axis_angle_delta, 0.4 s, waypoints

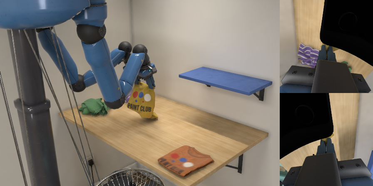R 535 -72 240, 34 0 -94, 94 -1 34, 7. L 535 50 241, 34 0 -94, -94 0 -34, 7. Base. Camera -616 -1298 815, 61 71 -34, 75 -66 -4

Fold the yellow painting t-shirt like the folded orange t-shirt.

right position: 0.3 0.2 -2.6; rotation: -0.12 0.97 0.21 2.2; gripper: 0.6
left position: 0.2 0.2 -2.7; rotation: -0.10 0.99 -0.07 2.2; gripper: 0.5
base: 0.0 0.0 0.0
